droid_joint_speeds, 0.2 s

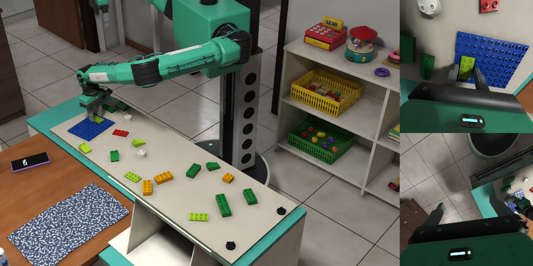R joints 110 77 -82 125 -69 109 -128, 404 -374 324, -1 0 -100, 0 100 0, 110. L joints 93 4 -112 79 98 -70 7, 593 -65 36, -2 1 -100, 91 42 -1, 38. Torso joints 565. Base. Camera 1081 1679 1224, -40 -70 -59, -86 51 -1

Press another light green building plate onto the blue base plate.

[0.00, 0.00, 0.00, 0.00, 0.00, 0.00, 0.00, 0.00, 0.09, 0.09, 0.06, 0.11, 0.03, -0.07, 0.01, 0.66, 0.000, 0.000, 0.000, 0.00]
